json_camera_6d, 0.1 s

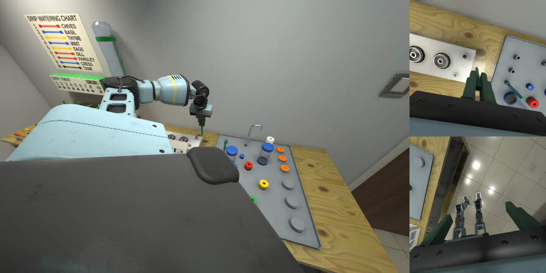R 292 289 57, 0 77 64, 41 58 -71, 110. L -16 -73 779, 4 66 75, 97 15 -18, 9. Base. Head 66 39. Camera 608, 0 -77 -63
{"right": {"position": [0.292, 0.289, 0.057], "rotation": [0.913, -0.261, 0.312, 0.407, 0.580, -0.705], "gripper": 0.110}, "left": {"position": [-0.016, -0.073, 0.779], "rotation": [0.230, -0.738, 0.635, 0.972, 0.148, -0.181], "gripper": 0.009}, "base": [0.000, 0.000, 0.000], "head": [1.151, 0.686]}

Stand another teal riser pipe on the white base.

{"right": {"position": [0.292, 0.289, 0.057], "rotation": [0.913, -0.261, 0.312, 0.407, 0.580, -0.706], "gripper": 0.110}, "left": {"position": [-0.067, -0.080, 0.786], "rotation": [0.121, -0.750, 0.650, 0.992, 0.077, -0.095], "gripper": 0.006}, "base": [0.000, 0.000, 0.000], "head": [1.151, 0.686]}
